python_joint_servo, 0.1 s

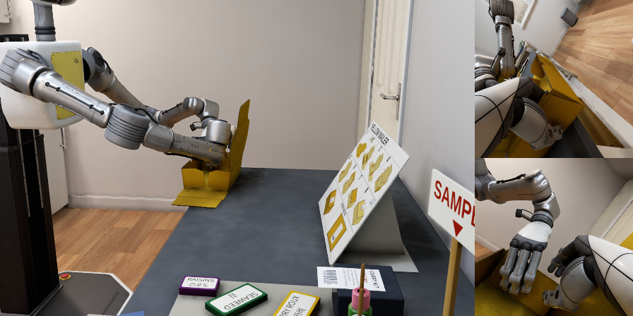R joints 64 28 -82 70 -20 29 84, 638 136 855, 2 55 -84, 5 84 55, 32, tips 15 26 134, 25 75 136, 6 75 135, -11 76 131. L joints 23 40 -24 114 72 -71 -60, 589 174 792, 36 -12 -92, 11 99 -8, 14, tips 17 -38 132, 25 -69 135, 6 -68 134, -12 -70 130. Torso joints 673. Base. Camera 891 -1530 1275, -12 96 -26, 99 12 -1
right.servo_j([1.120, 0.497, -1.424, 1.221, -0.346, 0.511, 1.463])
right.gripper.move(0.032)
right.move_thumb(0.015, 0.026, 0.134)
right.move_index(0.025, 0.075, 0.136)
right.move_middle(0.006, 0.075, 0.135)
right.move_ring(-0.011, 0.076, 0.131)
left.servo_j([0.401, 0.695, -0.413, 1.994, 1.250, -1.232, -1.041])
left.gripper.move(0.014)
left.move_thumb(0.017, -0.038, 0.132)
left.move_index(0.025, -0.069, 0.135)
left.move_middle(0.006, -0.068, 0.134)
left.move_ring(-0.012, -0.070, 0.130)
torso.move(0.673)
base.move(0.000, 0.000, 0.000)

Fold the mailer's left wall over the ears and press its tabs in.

right.servo_j([1.119, 0.478, -1.427, 1.205, -0.348, 0.504, 1.454])
right.gripper.move(0.033)
right.move_thumb(0.014, 0.027, 0.134)
left.gripper.move(0.000)
left.move_thumb(0.017, -0.059, 0.124)
left.move_index(0.023, -0.054, 0.130)
left.move_middle(0.006, -0.063, 0.132)
left.move_ring(-0.012, -0.069, 0.130)
